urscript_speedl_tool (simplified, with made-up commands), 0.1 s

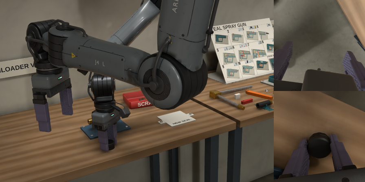R -125 555 1076, 0 100 0, -50 0 -87, 39. L -220 350 829, 0 100 0, 34 0 94, 94. Base. Camera 1421, -2 33 94, 100 5 0

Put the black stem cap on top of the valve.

right: speedl(in_tool([0.000, -0.001, -0.060, 0.00, 0.00, 0.00]), a=5)
right: rq_move(176)
left: speedl(in_tool([0.000, 0.000, 0.000, 0.00, 0.00, 0.00]), a=5)
left: rq_move(0)
set_base([0.000, 0.000, 0.00])
